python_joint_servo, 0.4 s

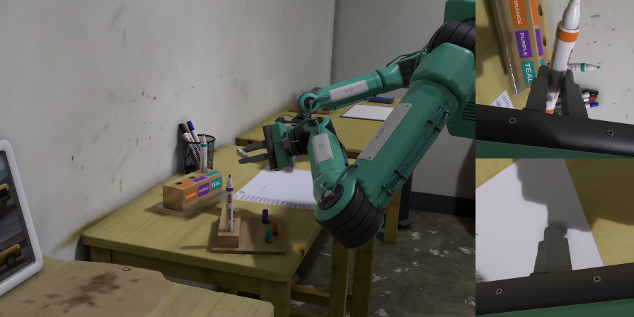R joints 68 30 -91 77 -87 56 -138, 648 -79 16, 0 43 -90, 0 -90 -43, 0. L joints 16 46 -43 127 -22 -77 -38, 570 287 147, 90 26 -35, 41 -25 87, 15. Torso joints 714. Camera -248 1451 550, 56 -78 -28, -81 -59 2
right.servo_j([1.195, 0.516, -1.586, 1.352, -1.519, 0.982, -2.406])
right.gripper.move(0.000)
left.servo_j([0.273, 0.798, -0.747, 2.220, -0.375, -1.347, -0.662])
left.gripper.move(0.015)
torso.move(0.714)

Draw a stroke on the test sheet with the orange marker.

right.servo_j([1.192, 0.514, -1.587, 1.347, -1.520, 0.980, -2.409])
left.servo_j([0.253, 0.455, -0.616, 2.087, -0.329, -1.209, -0.248])
left.gripper.move(0.000)
